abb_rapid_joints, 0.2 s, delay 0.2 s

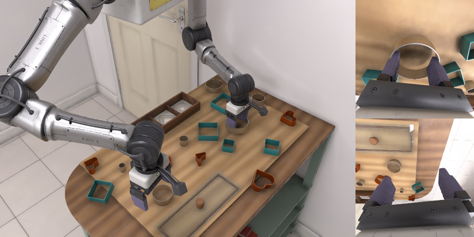R joints -6 63 -15 112 57 -82 23, 350 -446 240, 0 0 -100, 7 -100 0, 90. L joints -7 3 -26 94 0 -87 17, 314 100 54, 0 0 -100, -16 -99 0, 58. Torso joints 613. Base. Camera 720 -802 928, -46 59 -66, 81 59 -3
T_ROB_R: MoveAbsJ [-6.1,63.1,-14.6,112.1,56.9,-82.4,22.6], vmax, fine, tool0;
T_ROB_R: g_MoveTo 89.8;
T_ROB_L: MoveAbsJ [-6.7,3.2,-25.9,94.3,-0.1,-87.1,16.6], vmax, fine, tool0;
T_ROB_L: g_MoveTo 57.5;
Set_torso [613.5];
Set_base [0.0,0.0,0.0];

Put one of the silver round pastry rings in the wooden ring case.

T_ROB_R: MoveAbsJ [-9.4,61.3,-22.4,118.4,48.7,-78.6,13.8], vmax, fine, tool0;
T_ROB_R: g_MoveTo 36.3;
T_ROB_L: MoveAbsJ [-10.8,3.9,-27.0,106.1,-1.5,-94.9,17.6], vmax, fine, tool0;
T_ROB_L: g_MoveTo 60.1;
